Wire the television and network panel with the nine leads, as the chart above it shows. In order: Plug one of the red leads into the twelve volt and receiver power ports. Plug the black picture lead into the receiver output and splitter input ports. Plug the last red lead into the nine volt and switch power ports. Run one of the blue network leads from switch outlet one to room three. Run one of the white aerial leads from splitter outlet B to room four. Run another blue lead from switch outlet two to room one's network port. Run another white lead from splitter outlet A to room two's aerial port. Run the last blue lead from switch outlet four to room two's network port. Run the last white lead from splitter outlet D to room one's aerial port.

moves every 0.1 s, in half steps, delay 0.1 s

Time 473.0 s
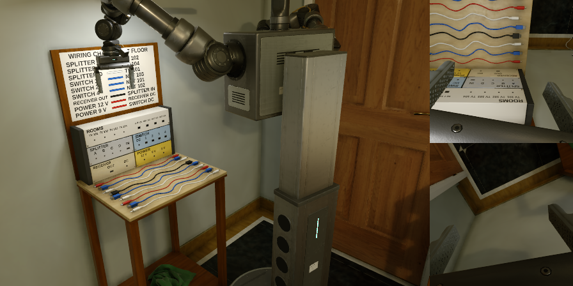C520 R561580697500600500417500444110e612494665 L404555551500600500417500444110e424466494

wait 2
L498502499502502501500
L495506496504506501500
L489510495506512502500
L486512492508516502500
L482516491510520503500
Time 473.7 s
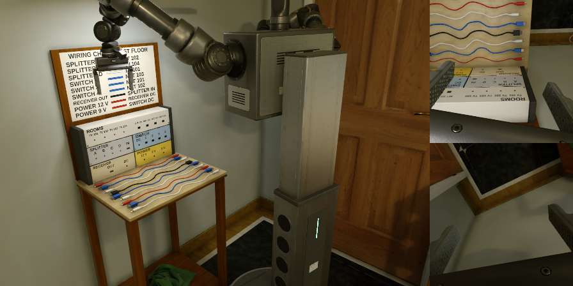C520 R561580697500600500417500444110e612494665 L402557550499600503414501449110e423467492

L479522492513524504500
L477526492515528506500
L477530492516532509500
L477534493518536511500
L479540494520538512500
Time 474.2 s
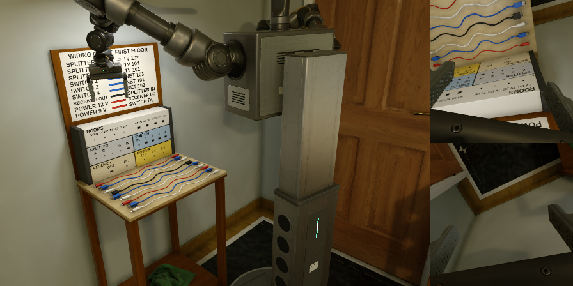C520 R561580697500600500417500444110e612494665 L396563548497599516404501473110e420475482

L480546498521540514500
L481548503522542519500
L485552508523546523500
L489554516521546527500
L492556521520546531500e487598457
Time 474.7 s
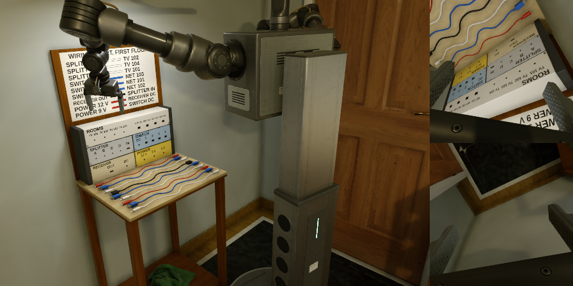C520 R561580697500600500417500444110e612494665 L392576549492592537401487511110e416492467

L494556527519546535500
L495556532518546538500
L495556534515544542500e496604476
L498554537512540545500e499606483
L501552542507538550500e498600493
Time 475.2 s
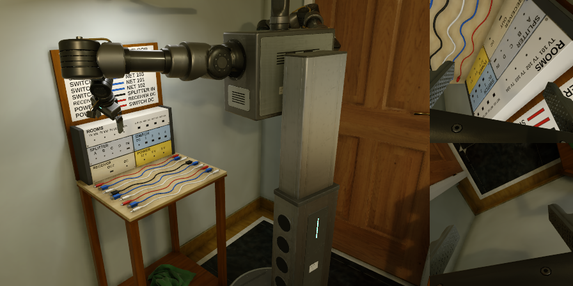C520 R561580697500600500417500444110e612494665 L390591556482581556423453543110e413517458

L505548547504536551500e500594506
L511548549500534552500e502594513
L517546551496534551500e505596520
L522540554492532550500e504590528
L528538556490530551500e507586535
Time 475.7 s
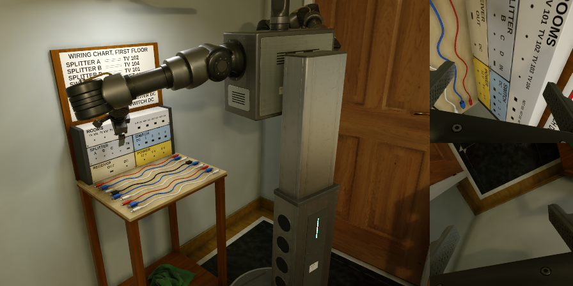C520 R561580697500600500417500444110e612494665 L392603569468569565469427561110e414544460

L536534558486530550500e507584541
L542530558484530548500e510580546
L544524558481528545500e510574553
L548520557480526542500e511568557
L553516556480526542500e512560560
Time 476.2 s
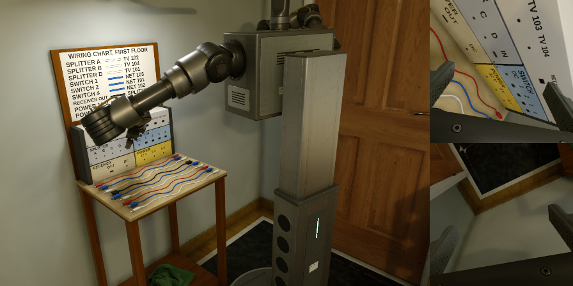C520 R561579697500600500417500444110e612494665 L402611585458562566518434573110e416565472

L556514553478526540500e512554560
L555510549478526535500
L556506545476526533500
L554502542477524531500
L552500538480522528500
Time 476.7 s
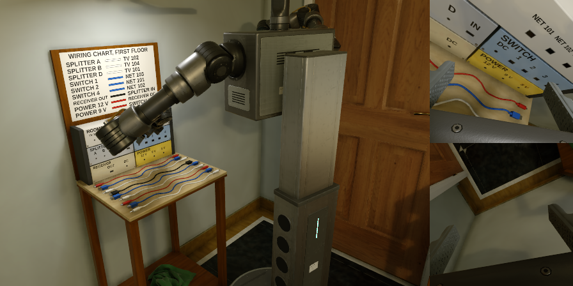C520 R561580697500600500417500444110e612494665 L417614598453560564554462575110e419579488

L550498535480520526500e512526553
L546498530481520524500e513524549
L543496525482518520500e513520543
L536496521485516517500e510514538
L531496515488512513500e508510531
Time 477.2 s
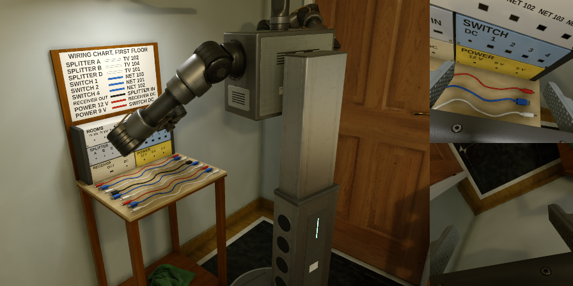C520 R561580697500600500417500444110e612494665 L429614606451561562572489568110e422586501

L523496513490510512500e506508524
L520498510491508508500e505506518
L513498506494506507500e502504513
Le500500506
L502498501
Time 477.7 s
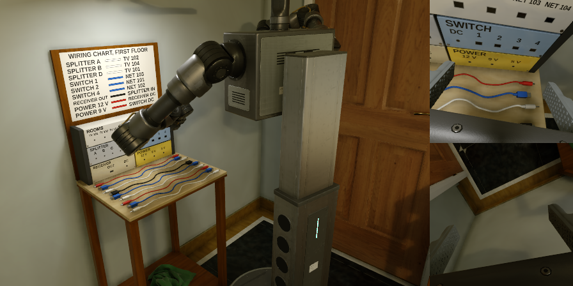C520 R561580697500600500417500444110e612494665 L434614608450562561578500563110e424588507

hold
hold
hold
R500502500500498500500
R496506501502494501500
R489512501504486501500
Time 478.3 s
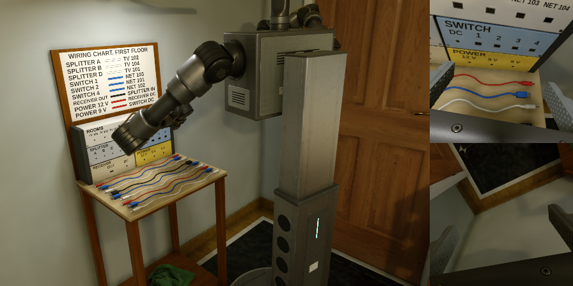C520 R561580697500600500418500443110e612494665 L435613608450562561578500563110e424588508

R484518499506476502500
R475524499508468500500e491522508
R469532500510460501500e487530511
R463538500510454501500e485532510
R455542498512446501500e480534511
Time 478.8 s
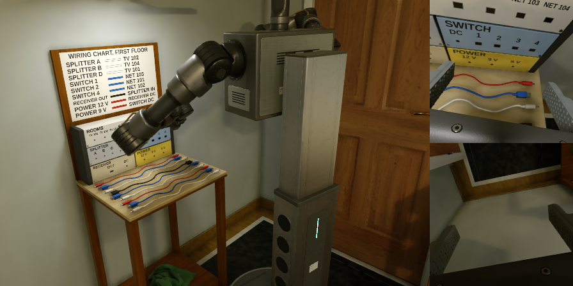C520 R555586697498600506436504423110e610498667 L435613608450562561578500563110e424588508

R450546494516440502500e482540512 L500500500
R442548492518436503500e482546512
R435550486520432504500e480552511
R428552482524426505500e483556510
R426552477526424503500e479562509
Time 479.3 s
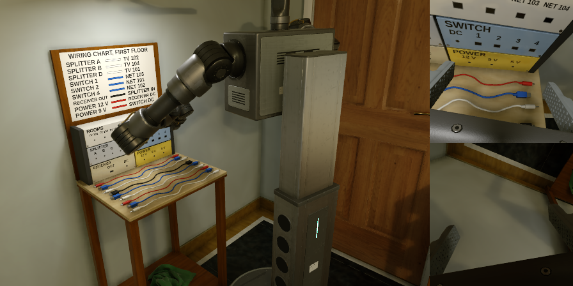C520 R540599695489598518488517402110e604509670 L434613608450562561578500563110e423587508

R425548472528424504500e481566507
R421544465532424503500e484570504
R422540461536426504500e485574500
R423534457539430503500e484578498
R426526454541432503500e491580495
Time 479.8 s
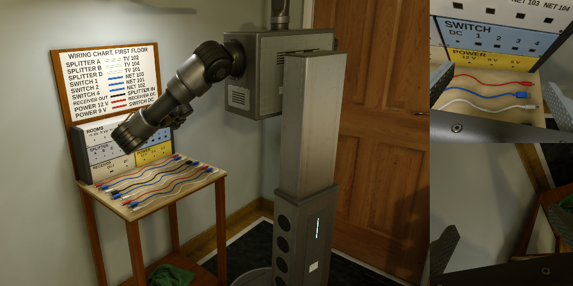C520 R520611686470590532550543425110e599526671 L434613608450562561578500563110e423587508

R430520453543436502500e492580491
R440514454546442499500e493582488
R449508454547450497500e494584484
R460502459547456495500e499580481
R469498462546462492500e502578478
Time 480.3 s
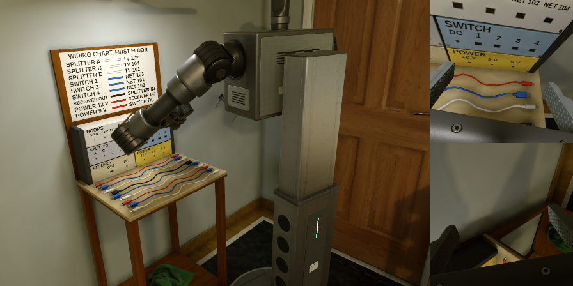C520 R503615674451575544577561482110e596547669 L434613608450562561578500563110e423587508

R480494467546470490500e503576474
R490494470545476488500e506576473
R501492475542480483500e507572469
R508492479539486480500e509568469
R517494484535490479500e509558467
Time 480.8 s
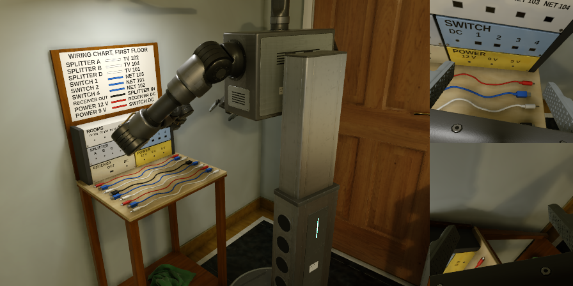C520 R500613667447562559584549524110e596567662 L435613608450562561578500563110e424588508

R525496486532494476500e511554470
R528494489528496475500e510548472
R530496490524498476500e508540473
R531498492519500476500e507536475
R531500494515500477500e506532479
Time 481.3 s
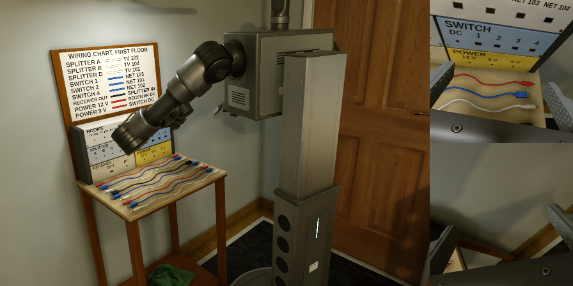C520 R507613664458556571590521537110e599582653 L435613608450562561578500563110e424587508

R530502496512502479500e506526479
R526502495509502482500
R522500496508502486500
R516502496505500489500
R509500498502500494500
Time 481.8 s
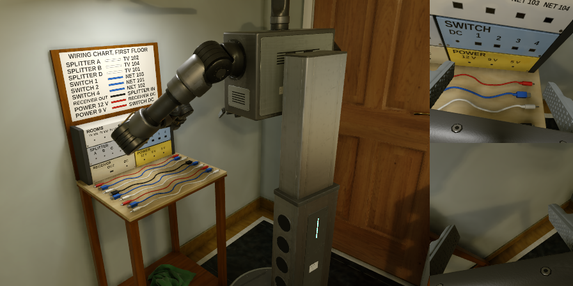C520 R514613663468556577593502537110e601589648 L434613608450562561578500563110e423587508

R504500499
hold
hold
R500498500 L500498500
R500488500e497484503 L500488500e502492499
R500470500e497468503 L500470500e501472498
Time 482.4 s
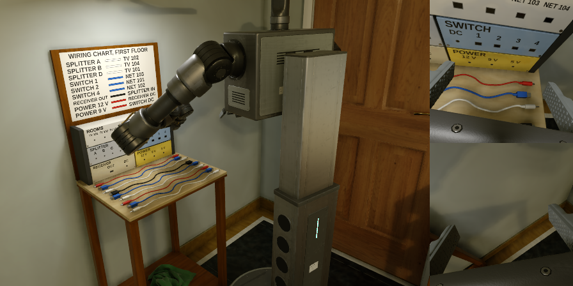C520 R515613662469556577593501537110e601590647 L434613608450562561578500563110e424587508

R500454500e498458499 L500454500e507466498
R501448498501500498500e499460496 L501448498e516472496
R501448498e499460496 L502448499e516474494
R500454500e500458500 L500454500e505462497
R500468500e498452506 L500468500e480436505
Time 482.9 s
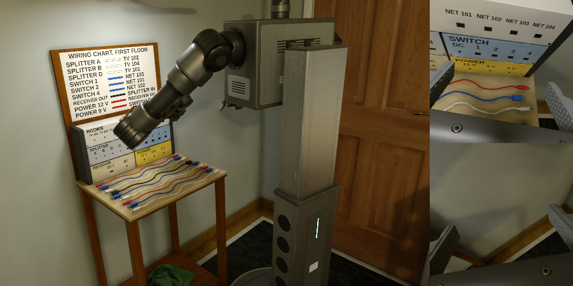C520 R515602662469556577593500537110e601581646 L435602608451562561578500563110e427581507

R499486502e498466506 L498482501e476444506
Le489476503
hold
R502498499
hold
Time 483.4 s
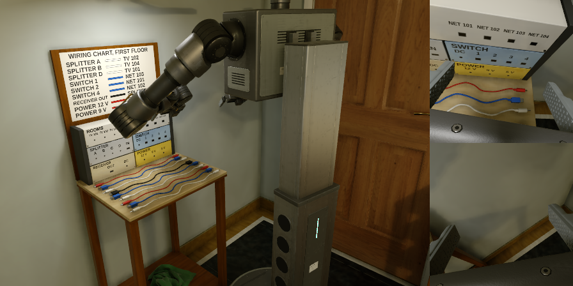C520 R515598663469556577593500537110e601574647 L434598608450562561578500563110e424572508

hold
B500500502
B500500506
B500500513
B500500521
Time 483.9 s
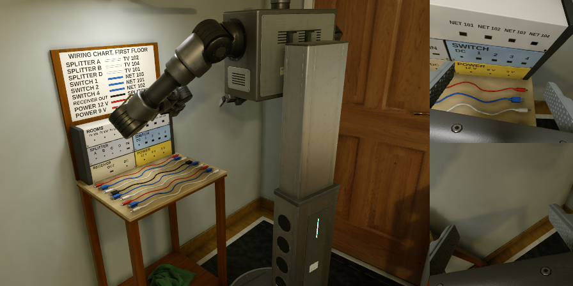C520 R514598662469556577593500538110e601574647 L434598608450562561577500563110e424572507

R496500499 L499500498 B500500528
B500500534
L499500498 B500500540
B500500546
R501498498 B500500552
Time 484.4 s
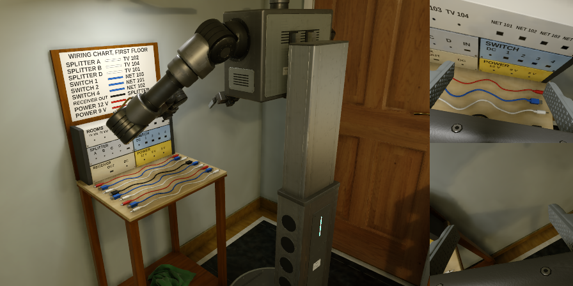C520 R499598656460556573588500548110e586574651 L426598593444562555570500572110e427572492

B500500558
L499500498 B500500562
R499500498 B500500567
B500500570
B500500574
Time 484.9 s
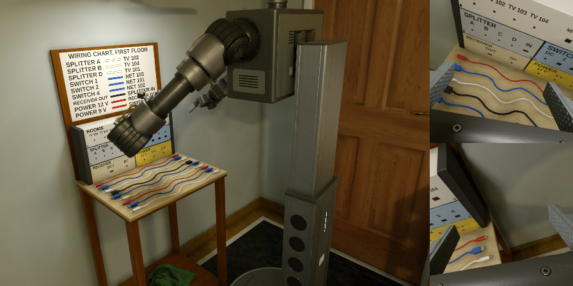C520 R471598639445556562575500566110e558574653 L414598561433562541552500585110e437572463

L501498498 B500500577
B500500581
B500500582
B500500583
B500500583
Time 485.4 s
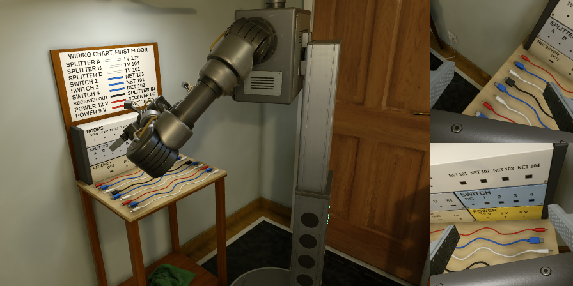C520 R442598608430556543552500585110e520574647 L410598517424562520525500597110e462572429

B500500584
B500500585
B500500582
B500500581
B500500580
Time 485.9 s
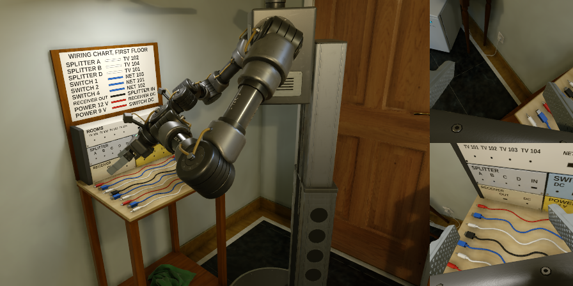C520 R422598567420556519523500597110e485574629 L420598470421562495494500600110e496572404

B500500576
B500500574
B500500569
B500500566
B500500561
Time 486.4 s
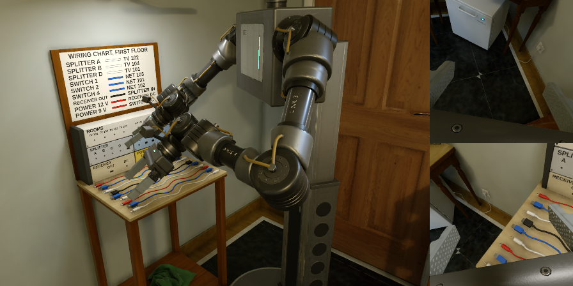C520 R416598527417556496495500600110e458574603 L441598433426562473466500594110e534572391

L499500502 B500500555
R499500502 B500500549
B500500544
B500500537
B500500531
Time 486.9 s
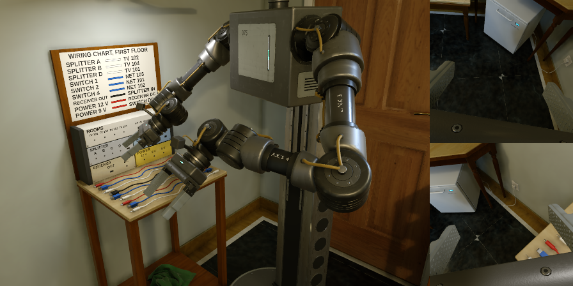C520 R419598497420556479475500597110e445574581 L463598411433562459447500585110e561572388

R499498502 L499498502 B500500524
B500500517
R499500504 L497500503 B500500511
B502500504
B510500500
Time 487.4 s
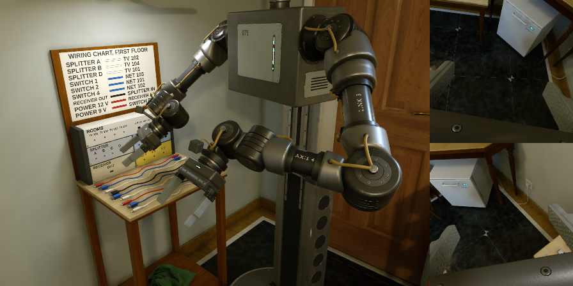C520 R421597486422556473467500594110e440574572 L472598404437562453440500580110e572572389

B523500499
B532500500
B529500500
B517500500
hold
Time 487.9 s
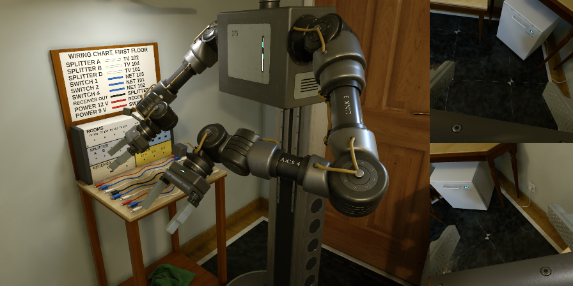C520 R411598480422556472466500594110e431574566 L462598397437562453440500580110e563572383

B501500500
hold
B502500500
B504500500
B506500500
